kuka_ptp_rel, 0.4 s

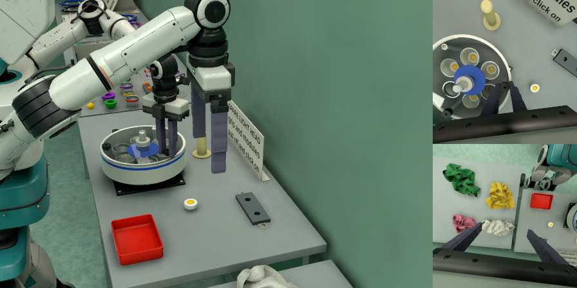R joints 145 44 -126 58 -61 115 -172, 462 -423 404, 0 0 -100, 0 100 0, 128. L joints 118 20 -120 92 -63 71 105, 473 93 123, 0 0 -100, 70 -71 0, 25. Torso joints 365. Camera 246 -1251 866, 24 85 -47, 96 -27 0

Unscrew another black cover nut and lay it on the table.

R: PTP_REL {A1 -0.01, A2 -0.10, A3 0.01, A4 -0.17, A5 0.01, A6 0.07, A7 -0.07}
L: PTP_REL {A1 3.93, A2 -2.48, A3 -5.73, A4 -0.30, A5 5.55, A6 -3.83, A7 36.98}
L: GRIP(14.8)
